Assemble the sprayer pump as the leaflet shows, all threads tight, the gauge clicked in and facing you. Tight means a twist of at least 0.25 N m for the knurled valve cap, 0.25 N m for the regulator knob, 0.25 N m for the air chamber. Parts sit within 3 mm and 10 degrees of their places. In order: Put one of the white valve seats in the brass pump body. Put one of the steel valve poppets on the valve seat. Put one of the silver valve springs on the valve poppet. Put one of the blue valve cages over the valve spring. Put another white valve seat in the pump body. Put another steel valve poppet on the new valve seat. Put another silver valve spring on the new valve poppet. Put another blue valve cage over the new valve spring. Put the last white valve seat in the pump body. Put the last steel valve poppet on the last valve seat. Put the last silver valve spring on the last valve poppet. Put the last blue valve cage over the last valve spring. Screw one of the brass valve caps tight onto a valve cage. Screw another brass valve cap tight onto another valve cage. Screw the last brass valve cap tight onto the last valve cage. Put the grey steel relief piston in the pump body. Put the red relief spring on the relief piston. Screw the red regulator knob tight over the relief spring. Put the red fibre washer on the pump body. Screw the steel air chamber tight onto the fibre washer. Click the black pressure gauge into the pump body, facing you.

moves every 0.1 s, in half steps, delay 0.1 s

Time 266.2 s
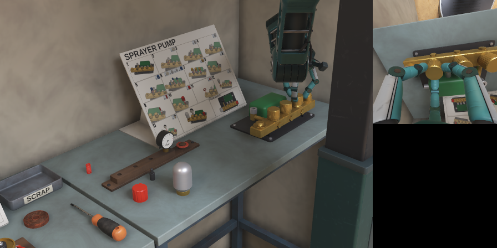C526 R578651621500600500400500508033t500474652i521512652m479512651e556599558

R501498498498518499500t500499500i501501500m499501500
R501498498498438499500t500498500i501501500
R500500497500400500500
R500500497500392500500
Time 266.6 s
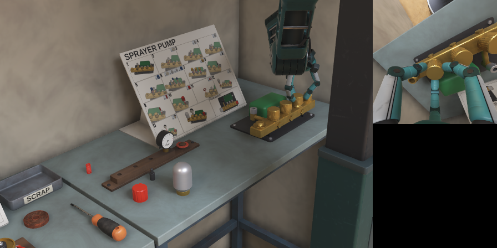C526 R578650620500600500400500504037t500472652i523513652m477513652e555600554

R500500500500392500500t500501500
R500500500502392501500t500501501i499499501m499501501
R500500500502392501500t500503501i498499501
R500500500503402500500t500504501
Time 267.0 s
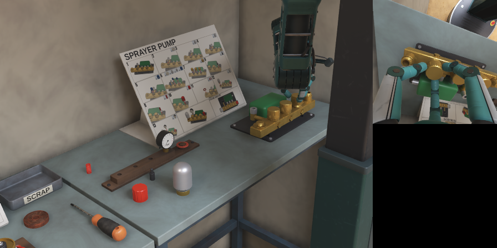C526 R578650620500600499428499430037t500472652i523513652m477514652e556604543

R502500501503440500500t500502499i497498499m503498499
R500500500502486501500t500507497i490494495m511494496
R497500500502540501500t500511495i485492493m516491493
R497500500500584500500t500509496i489494495m511493495
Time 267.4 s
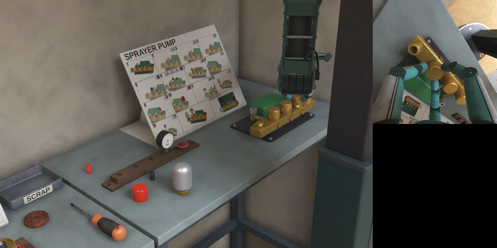C526 R578650620500600500453500412034t500474652i521512652m478513652e557604541

R499500502500604500500i489494495m511493495
R499498502500608500500t500510496i487492494m513492494
R499498502500608500500t500512496i486491493m515491493
R499498502498608499500t500512495i485491492m516491492
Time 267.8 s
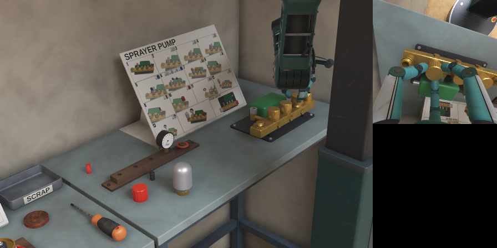C526 R578651620499600500405499468033t500474652i520512652m478513652e556601551

R500498503498608499500i485491492
R502498501498600499500
R502498501500564497500
hold
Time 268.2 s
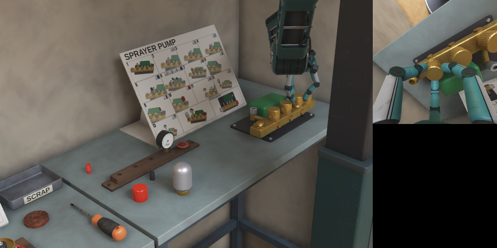C526 R578651620500600500408499540032t500475652i520512652m478513652e556596562

hold
Rt500510496i488492494m513492494
Rt500506498i493495497m508495497
Rt500502499i498498499m503498499
R502498501500494500500t500499500i501500500m499500500
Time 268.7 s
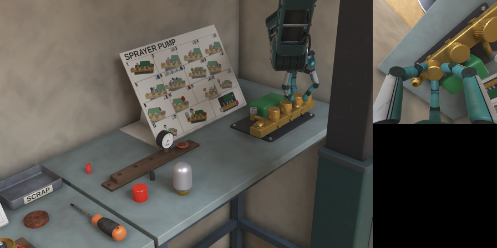C526 R578651620500600500410500543033t500474652i520512652m478513652e556596562

R500498500500456500500t500499500
R500500500500416500500t500498500i501500500m498501500
R501500498500398500500
R500500497500394500500
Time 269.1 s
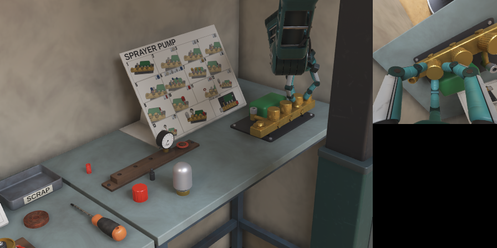C526 R578651621500600500400500502037t500472652i523513652m477513652e555600554

R500500497500394500500i500500499
R501500498500394500500t500502500i498499500m502499500
R500502500502394501500t500504500m504498500
R500500500502402501500
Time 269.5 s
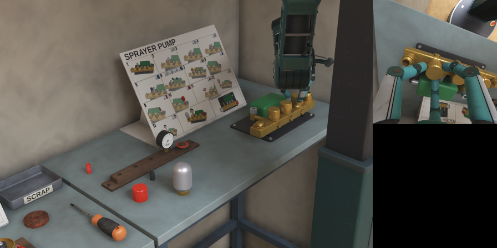C526 R578650620500600499429499430037t500472652i522513652m476514652e556604543

R500500500503440500500t500501500i497498499m502499499
R501500498503488500500t500506497i490494495m508495496
R501500498500542500500t500511495i484491492m514492493
R500500500499584502500t500508496i488493494m511494495
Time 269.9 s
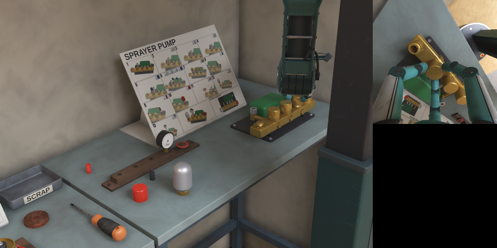C526 R578650620500600500453500412034t500474652i521512652m478513652e557604541

R500500500500602500500t500508497i489494495
R500500500498606499500t500509497i487493495m512493495
R500500500498606499500t500511496i486492493m514492493
R500500500498608499500t500509497i489493495m511494495
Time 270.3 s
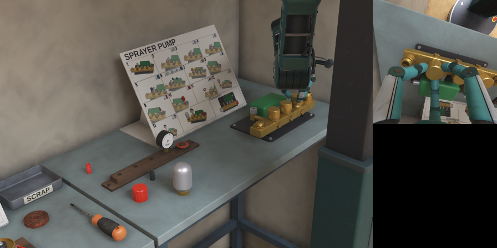C526 R578651620499600500405499468033t500474651i521512652m479512652e555601551

R500500500500606500500t500503499i496498499m504498499
R500498500500592500500t500499500i501500500m499500500
R500498500498518499500t500498500i501501500m499501500
R500500500497438500500i501501500m499501500
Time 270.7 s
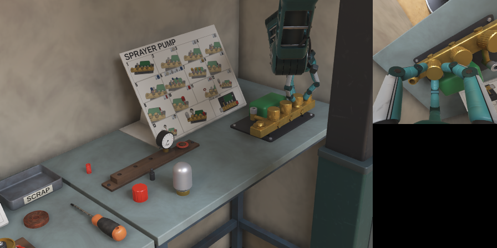C526 R578650620500600501406500535035t500473652i522513652m477513652e556598560

R501500498499400502500
R501498498502392501500
R500500500503392500500
R500500500503394500500t500501501i498499501m501499501
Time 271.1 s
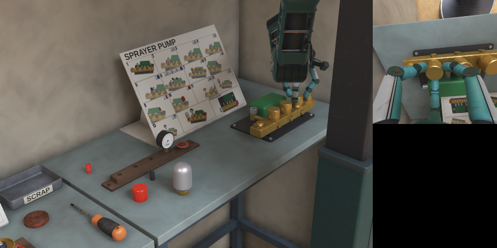C526 R578650620499600499407499463037t500472652i523513652m477514652e556602548

R500500500502394501500t500503501m503498501
R500500500503402500500i498499500
R502500501503440500500t500502499i496498498m503498498
R500500500501486498500t500507497i489493495m509495495
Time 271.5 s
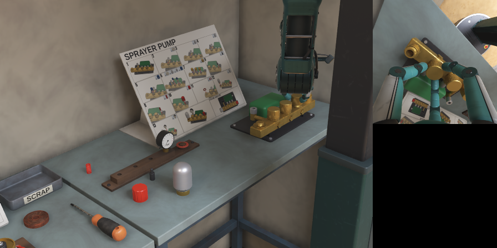C526 R578651620500600500455500411035t500473653i522513653m478513653e557604541

R500500500500540500500t500509496i486492494m513493494
R500498500500584500500t500508497i488493495m511494495
R500498500500602500500t500508497m511494495
R500498500500606500500t500509496i487492493m513493494
